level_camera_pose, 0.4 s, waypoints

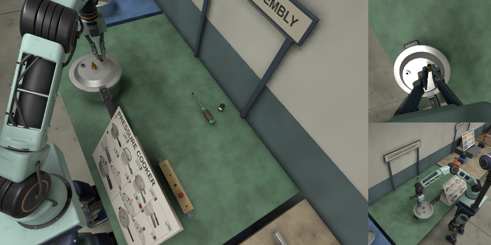R -282 723 731, 0 100 0, 92 0 40, 12. Base. Camera 1767, 9 86 50, 99 -10 0
R429681433500600500592500540012 B500500500

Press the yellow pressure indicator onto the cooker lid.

R430683433500600500592500540000
